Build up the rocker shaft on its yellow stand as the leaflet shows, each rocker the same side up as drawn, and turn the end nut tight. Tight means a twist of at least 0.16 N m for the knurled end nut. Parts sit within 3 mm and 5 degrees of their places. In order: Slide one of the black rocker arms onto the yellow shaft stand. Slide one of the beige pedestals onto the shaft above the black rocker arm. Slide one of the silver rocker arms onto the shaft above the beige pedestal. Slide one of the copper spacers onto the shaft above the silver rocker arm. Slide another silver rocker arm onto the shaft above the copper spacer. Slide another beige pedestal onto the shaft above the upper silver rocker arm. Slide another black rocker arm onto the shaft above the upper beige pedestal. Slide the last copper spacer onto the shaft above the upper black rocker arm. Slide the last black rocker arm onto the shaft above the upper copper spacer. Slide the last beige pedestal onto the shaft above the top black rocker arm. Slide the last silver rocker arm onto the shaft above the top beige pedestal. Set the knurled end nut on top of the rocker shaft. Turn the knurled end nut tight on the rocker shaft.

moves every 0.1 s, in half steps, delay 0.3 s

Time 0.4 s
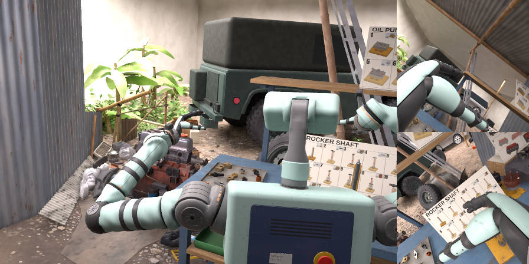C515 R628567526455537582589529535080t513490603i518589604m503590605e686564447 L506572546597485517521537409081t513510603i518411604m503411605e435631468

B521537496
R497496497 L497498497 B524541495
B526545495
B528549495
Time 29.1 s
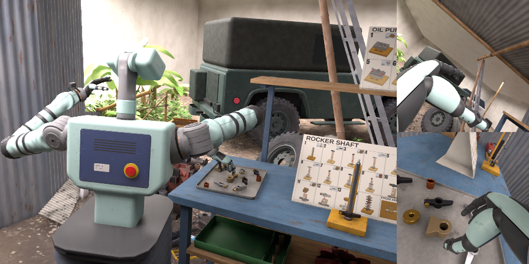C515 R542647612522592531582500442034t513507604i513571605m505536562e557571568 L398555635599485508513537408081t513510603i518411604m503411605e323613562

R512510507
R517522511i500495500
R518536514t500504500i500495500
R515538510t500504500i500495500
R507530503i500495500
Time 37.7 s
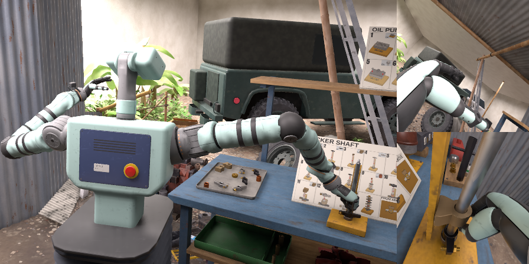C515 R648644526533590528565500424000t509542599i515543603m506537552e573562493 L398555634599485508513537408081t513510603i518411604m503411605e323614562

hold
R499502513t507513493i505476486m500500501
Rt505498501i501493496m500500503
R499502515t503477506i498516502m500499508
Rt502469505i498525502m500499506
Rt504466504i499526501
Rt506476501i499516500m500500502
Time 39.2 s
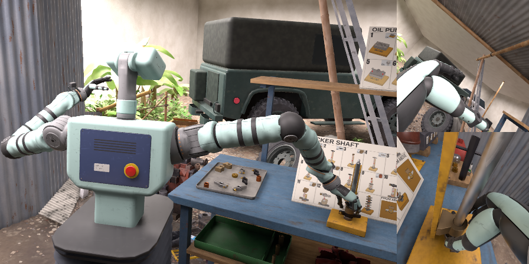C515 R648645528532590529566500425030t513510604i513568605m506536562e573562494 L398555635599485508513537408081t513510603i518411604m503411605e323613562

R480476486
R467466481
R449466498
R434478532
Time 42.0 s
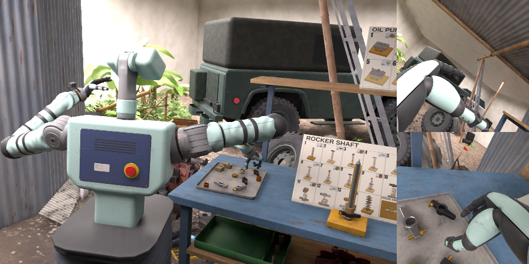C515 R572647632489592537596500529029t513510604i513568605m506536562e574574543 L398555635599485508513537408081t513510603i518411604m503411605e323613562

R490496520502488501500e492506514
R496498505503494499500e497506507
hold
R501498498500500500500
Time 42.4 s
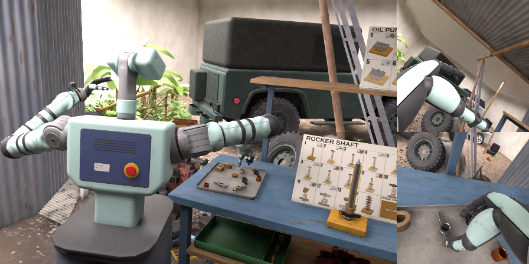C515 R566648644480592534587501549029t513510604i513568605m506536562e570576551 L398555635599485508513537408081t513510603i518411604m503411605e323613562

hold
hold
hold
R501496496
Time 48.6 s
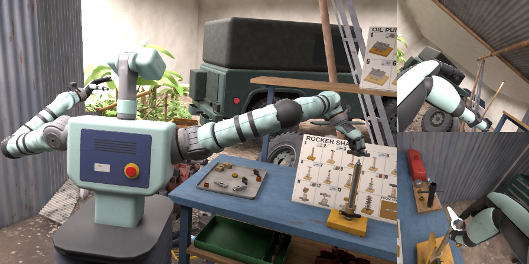C515 R647590530537592510526501404011t513522604i513555605m506537553e570552497 L398555635599485508513537408081t513510603i518411604m503411605e323613562

Rt502513496m500500499
hold
hold
R496494499
hold
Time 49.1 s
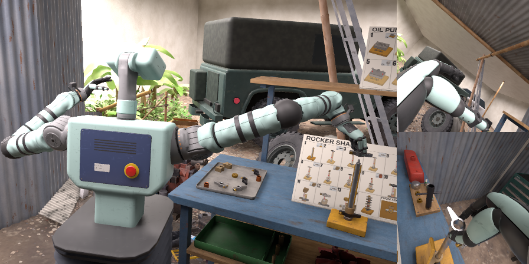C515 R648590529538592510524500403011t513522604i513555605m506537553e571553497 L398555635599485508513537408081t513510603i518411604m503411605e323613562

hold
hold
R499504497497500501500
R499514497495498502500
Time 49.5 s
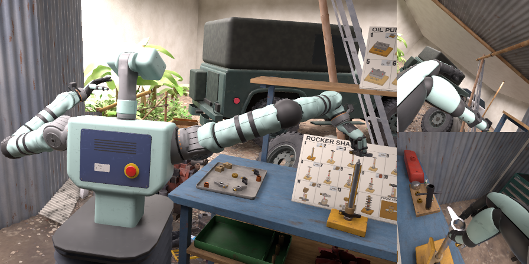C515 R648590529538592510525500403011t513522604i513555605m506537552e571553497 L398555635599485508513537408081t513510603i518411604m503411605e323613562

R499520497495498502500
R497522497
R497524497
R497528497
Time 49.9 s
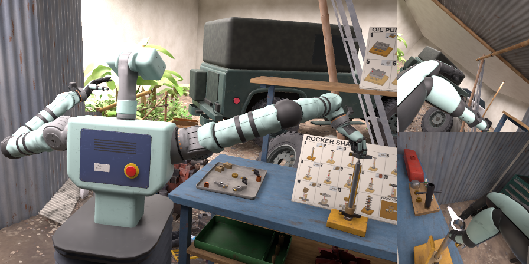C515 R648593529536593507526497403011t513522604i513555605m506537552e571553498 L398555635599485508513537408081t513510603i518411604m503411605e323613562

R496546499e508514501
R498568499
R498580499
R496586499
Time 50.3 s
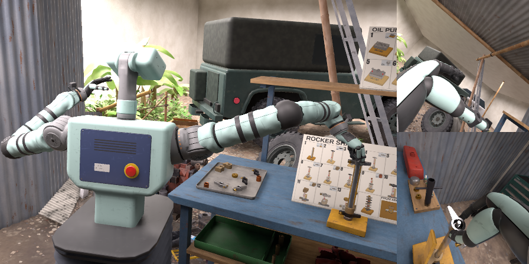C515 R648600529536593507525497403011t514522604i513555605m506537552e571554498 L398555635599485508513537408081t513510603i518411604m503411605e323613562

R496586499
R496586499
R498584499
R498578499
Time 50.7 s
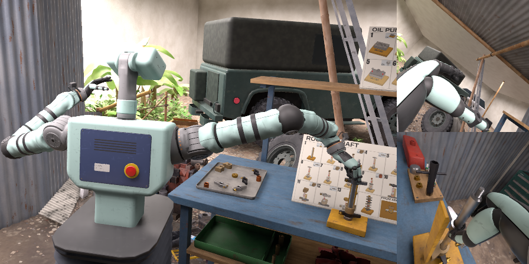C515 R648619529536593507525497403011t514523604i513555605m506537552e573557500 L398555635599485508513537408081t513510603i518411604m503411605e323613562

R496552499t501511497
R496522499
R496504499
hold
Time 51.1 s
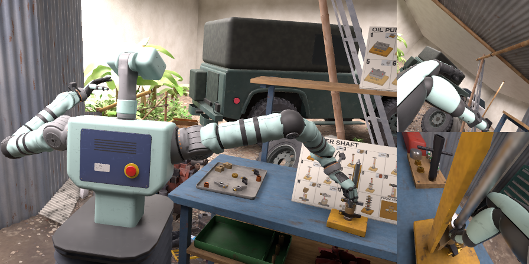C515 R648638529536593507525497403011t514523604i513555605m506537552e576562506 L398555635599485508513537408081t513510603i518411604m503411605e323613562

hold
hold
R498496499500496500500
R498496499500492500500
R499496497500492500500
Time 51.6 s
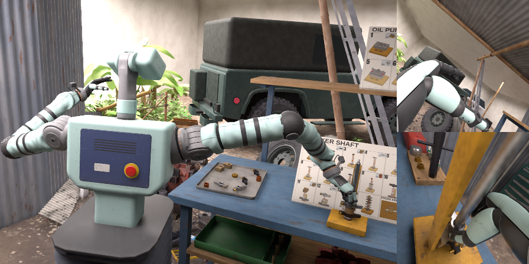C515 R648640529536593507525497403011t514523604i513555605m506537552e577563507 L398555635599485508513537408081t513510603i518411604m503411605e323613562

R499496497500492500500
hold
hold
R498498499t500509498i501490497
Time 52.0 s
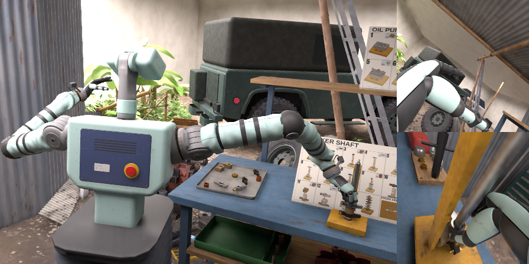C515 R648640529536593508530497405011t514523604i513555605m506537552e576563506 L398555635599485508513537408081t513510603i518411604m503411605e323613562

Rt500503499i500496499
Rt500499500i500501500
Rt500499500i500501500
Rt500498500i500502500
Rt500497500i500502500
R497488497t500494500i501506500m500500502
R493478495t499492500i500509500m500499505
R479470494m500500506
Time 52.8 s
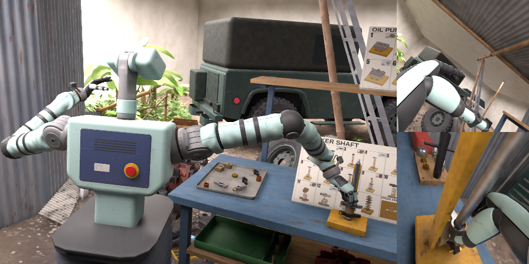C515 R648640529536593509532497405014t514521604i513558605m506537552e576563506 L398555635599485508513537408081t513510603i518411604m503411605e323613562

R458468492m499500505
R435476501503498503500t499498500m499500505e483478461
R418488513506496507500e483482461
R410502527508492512500m500500503
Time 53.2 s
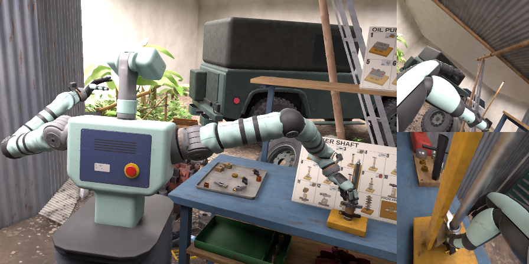C515 R646637528536593509532497405024t514514604i513565605m506537557e575560503 L398555635599485508513537408081t513510603i518411604m503411605e323613562

R408512539512488518500
R410518545515490523500
R413520548516492525500
R414520555515496527500
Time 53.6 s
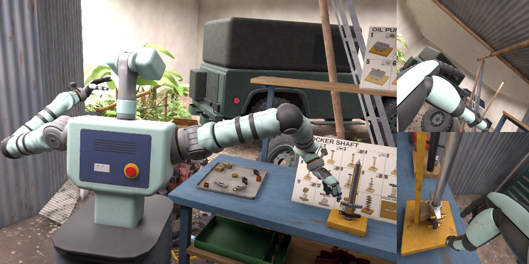C515 R626635533530594516536504407027t513512604i513567605m505537562e571555494 L398555635599485508513537408081t513510603i518411604m503411605e323613562

R417520558513502528500
R422520564510508525500
R425520572507510522500
R427516577502514518500
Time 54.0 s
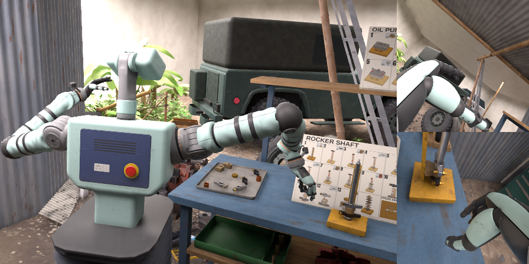C515 R607640545511596527538521410027t513512604i513567605m505537562e572556495 L398555635599485508513537408081t513510603i518411604m503411605e323613562

R429512580497520514500
R429510580491522507500
R427506577487520501500e511540599
R421502572485514494500e501532603
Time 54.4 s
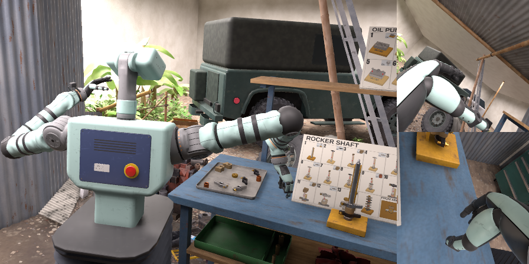C515 R590644561501596529525528407027t513512604i513567605m505537562e576562509 L398555635599485508513537408081t513510603i518411604m503411605e323613562

R413500565485506488500e491530608
R404498549488492482500e481522598
R397496533489478479500e477516592
R396496520494464476500
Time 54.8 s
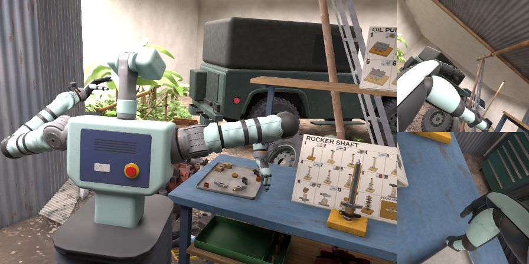C515 R575646576504598520514519403027t513512604i513567605m505537562e578568525 L398555635599485508513537408081t513510603i518411604m503411605e323613562

R397496512500454478500
R400498502501450481500
R404498499503448482500
R404500504504446484500
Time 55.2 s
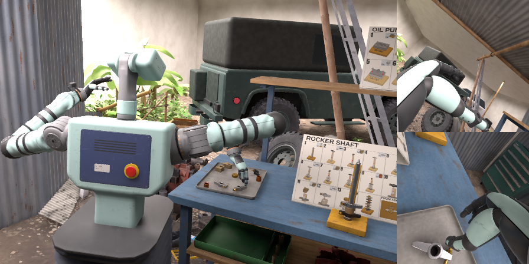C515 R554646585518597514531508405027t513512604i513567605m505537562e573572546 L398555635599485508513537408081t513510603i518411604m503411605e323613562

R403502507502448488500e423492588
R412502511503458493500
R425502516504468495500
R447502514501480498500e448496540
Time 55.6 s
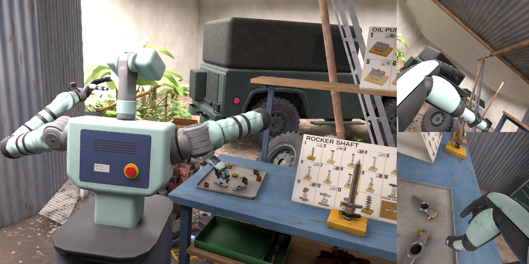C515 R532646586524594525567502426027t513512604i513567605m505537562e561573564 L398555635599485508513537408081t513510603i518411604m503411605e323613562

R471500508500490500500e468490522
R489500502e486494509
hold
hold
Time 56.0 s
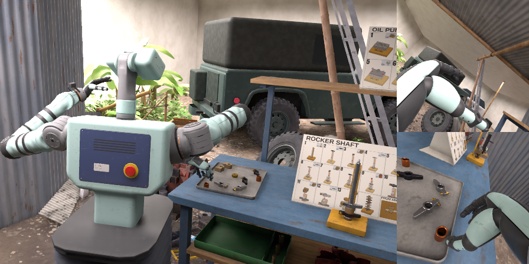C515 R515647590522592532584499445027t513512604i513567605m505537562e546571578 L397555635599485508513537408081t513510603i518411604m503411605e323613562

hold
hold
hold
R503498499
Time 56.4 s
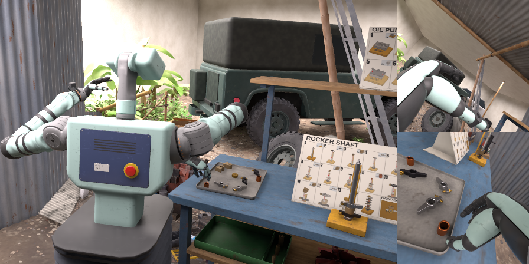C515 R513647590521592533584500446027t513512604i513567605m505537562e543571579 L397555635599485508513537408081t513510603i518411604m503411605e323613562

R504498500
hold
hold
hold
R509506504t500505500i500495500
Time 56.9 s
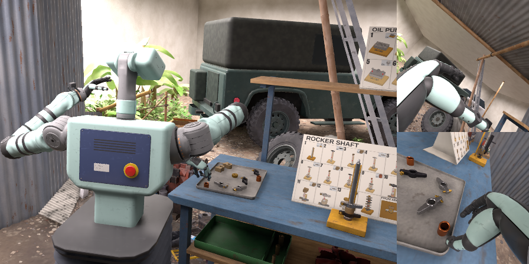C515 R513647591521592533584500446027t513512604i513567605m505537562e544571579 L397555635599485508513537408081t513510603i518411604m503411605e323613562

R515516510
R518530514i500495500
R519540512t500504500i500495500
R512534507i500495500
R504524500t500503500i500495500
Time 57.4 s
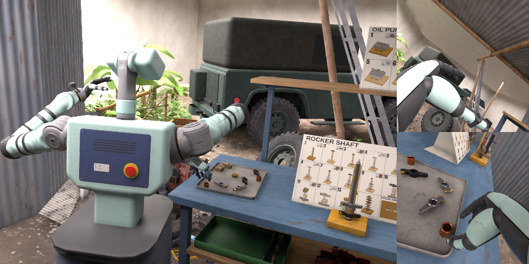C515 R515649592521592533584500446023t513515604i513564605m505537562e544572579 L397555635599485508513537408081t513510603i518411604m503411605e323613562

R501510498t500503500i500495500
Rt500503500i500495500
R501498498t500503500i500495500
Rt500503500i500495500
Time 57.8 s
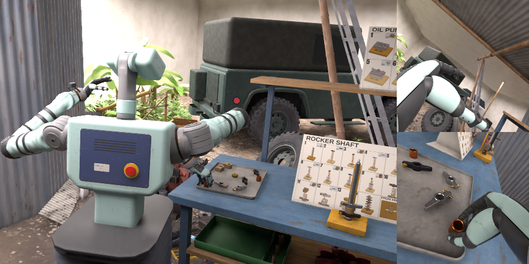C515 R518657594521592533584500446016t513518604i513558605m505537562e545577579 L398555635599485508513537408081t513510603i518411604m503411605e323613562

Rt500503500i500498500
Rt500502500i500496499
Rt500507498i501492497m500500498
Rt501511497i502488496m500500497
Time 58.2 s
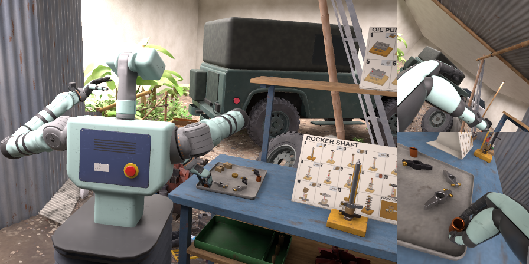C515 R517657594521592533584500446011t513521604i513554606m505537562e545577579 L397555635599485508513537408081t513510603i518411604m503411605e323613562

Rt501512497
Rt501512497i502489496m500500497
R501496496
R501490496m500500497
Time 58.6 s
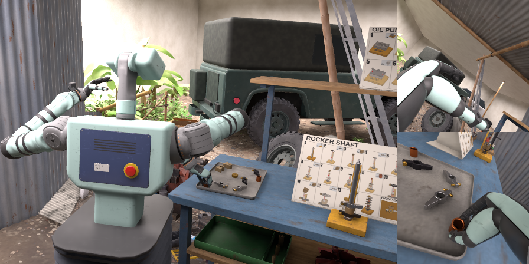C515 R517657594521592533584500446010t513522604i513552605m505537560e545577579 L397555635599485508513537408081t513510603i518411604m503411605e323613562

R503480497
R510466495499502502500
R523454490500504504500i501489497m500500498
R554456478502510511500
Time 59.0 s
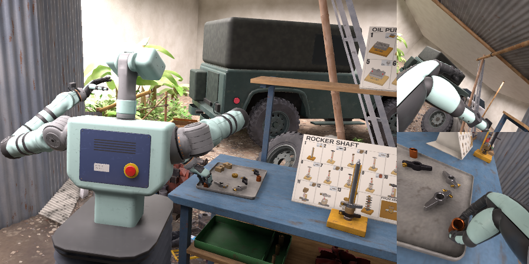C515 R518656594521592533584500446010t513522604i513552605m505537557e545577579 L397555635599485508513537408081t513510603i518411604m503411605e323613562

R582464472502518522500
R591474471502524533500m500500498
R588478472502528539500
R589472474503526537500
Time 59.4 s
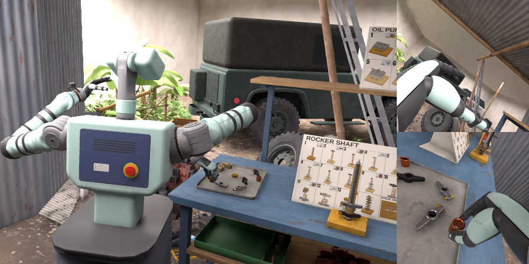C515 R526647591516593532581506442010t513522604i513552605m505537555e553570572 L397555635599485508513537408081t513510603i518411604m503411605e323613562

R591460475503522531500
R588450472502516522500
R585446469501512515500
R583446468499508508500
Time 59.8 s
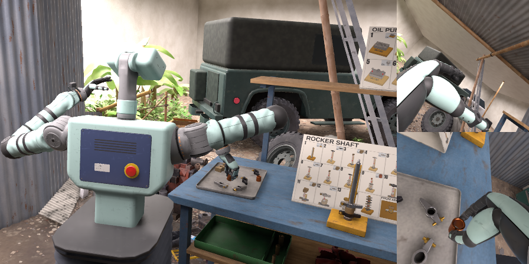C515 R545642585496594533563528428010t513522604i513552605m505537553e573565542 L398555635599485508513537408081t513510603i518411604m503411605e323613562

R581446467499506502500
R579446466
R578446464498504495500
R577446461497504492500
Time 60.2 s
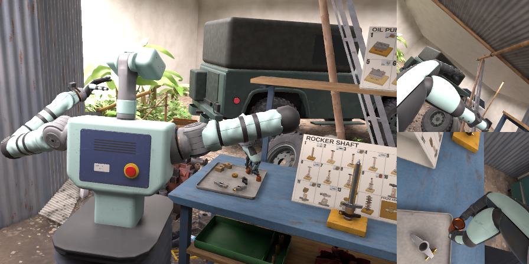C515 R564630579488593534553535423010t513522604i513552605m505537553e576561517 L398555635599485508513537408081t513510603i518411604m503411605e323613562

R576448459497502490500
R577452457496500488500
R577454455495500485500
R577454455496500483500
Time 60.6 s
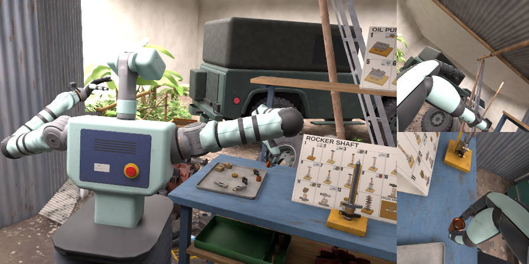C515 R582619571491594533552533421010t513522604i513552605m505537553e575560503 L398555635599485508513537408081t513510603i518411604m503411605e323613562

R576456452496498481500e490500470
R575458450495498479500e490502470
R575460450495498479500
R576462448495500479500
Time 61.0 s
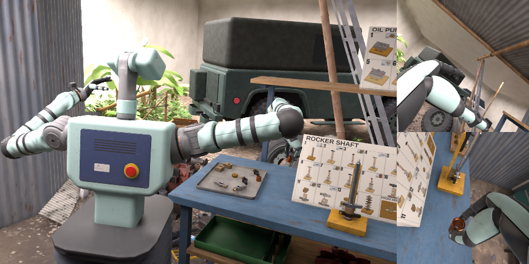C515 R600609560501595531556525421010t513522604i513552605m505537553e572559494 L398555635599485508513537408081t513510603i518411604m503411605e323613562

R577464446493500478500
R577464446493500478500
R577466446495500479500
R577468446496500481500
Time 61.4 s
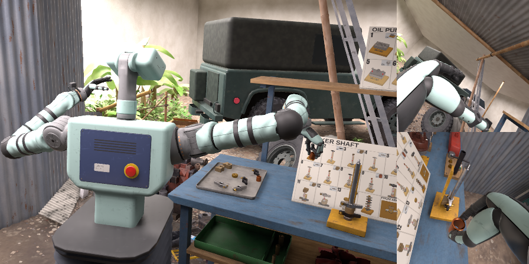C515 R618600549514595528559515421010t513522604i513552605m505537553e569558487 L398555635599485508513537408081t513510603i518411604m503411605e323613562

R577470446498502484500
R569472454496502488500
R559476463497502490500
R540482475
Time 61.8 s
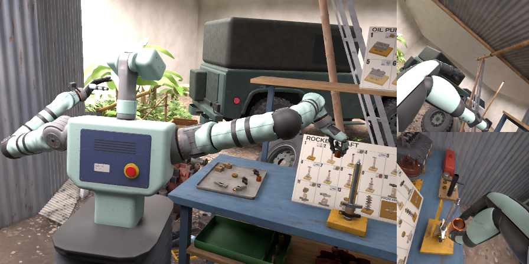C515 R636593536526593525560504420010t513522604i513552605m505537553e567557483 L398555635599485508513537408081t513510603i518411604m503411605e323613562

R523488485500502496500
R511492494
hold
hold
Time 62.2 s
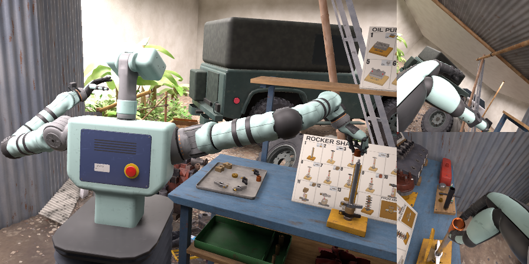C515 R648589529531592523559501420010t513522604i513552605m505537553e567557484 L398555635599485508513537408081t513510603i518411604m503411605e323613562

hold
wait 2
R496496500
hold
hold
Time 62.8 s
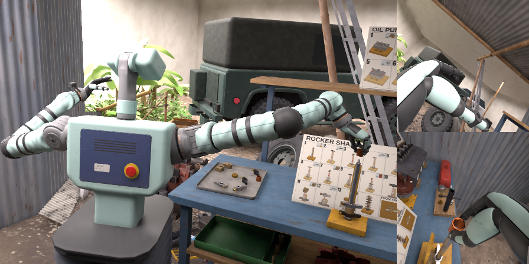C515 R649589528532592523559500419010t513522604i513552605m505537553e568557485 L398555635599485508513537408081t513510603i518411604m503411605e323613562

hold
R497504497
R498514495
R500520496
R499522497499500502500e504510500
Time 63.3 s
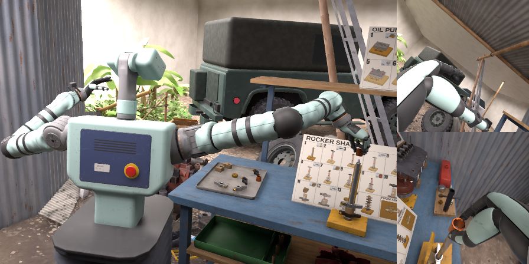C515 R648589529532592523559500419010t513522604i513552605m505537553e568557485 L398555635599485508513537408081t513510603i518411604m503411605e323613562

R499524497e503512497
R499528497
R497544497
R496560499
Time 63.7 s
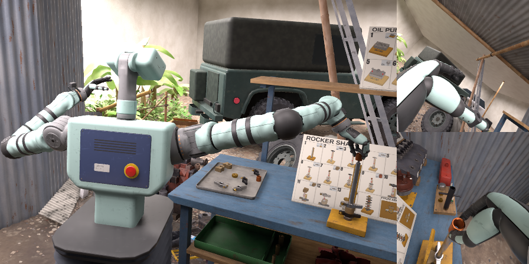C515 R648594528531592523559500419010t513522604i513552605m505537553e568558484 L398555635599485508513537408081t513510603i518411604m503411605e323613562

R498570499
R496576499e507518503
R496578499
R498578499
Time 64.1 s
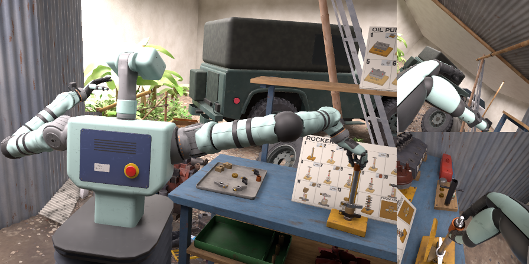C515 R648604528531592522559500419010t513522604i513552605m505537553e568560484 L398555635599485508513537408081t513510603i518411604m503411605e323613562

R496576499t499512497i502488496m500501499
R496570499
R496546499
R496522499
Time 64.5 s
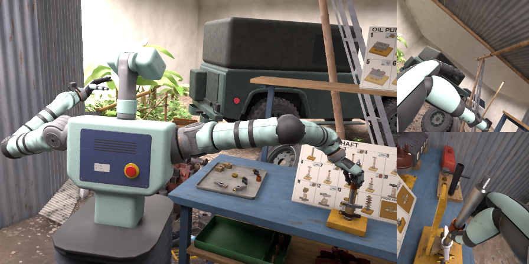C515 R648625528531592522559500419010t513522604i513552605m505537553e571563487 L398555635599485508513537408081t513510603i518411604m503411605e323613562

R497506497
hold
hold
hold
